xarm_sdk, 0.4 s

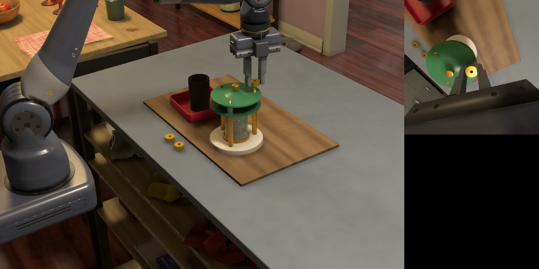R 579 -150 179, -1 0 -100, 97 -25 -1, 23. Base. Camera -214 -1224 842, 44 73 -52, 85 -53 -4
arm.set_servo_cartesian([579.0, -150.5, 178.7, -179.5, 0.4, 75.6])
arm.set_gripper_position(179)
base.move(0.0, 0.0, 0.0)

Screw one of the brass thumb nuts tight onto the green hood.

arm.set_servo_cartesian([579.1, -150.4, 176.2, -179.6, 0.4, 75.6])
arm.set_gripper_position(0)
base.move(-0.1, 0.0, 0.0)
